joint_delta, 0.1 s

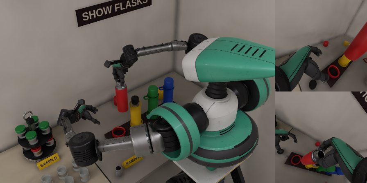R joints 105 4 -88 82 67 -92 85, 492 103 371, -1 -1 -100, 99 -14 -1, 25, tips 15 26 124, 24 66 125, 6 68 125, -10 43 56, -22 42 51. L joints 73 59 -89 72 145 -48 -23, 540 238 181, -25 -67 -70, -94 34 0, 80, tips 15 1 124, 24 -94 126, 6 -94 126, -10 -40 66, -22 -39 59. Torso joints 385. Base. Camera -445 666 1116, 65 -47 -60, -60 -80 -3

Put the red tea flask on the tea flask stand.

R458471460485463538534485t502528490i498486496m500486494r500500500l500500500 L501501500501500500501499t500499501i500500500m500500500r500500500l500500499 T499 B500500500
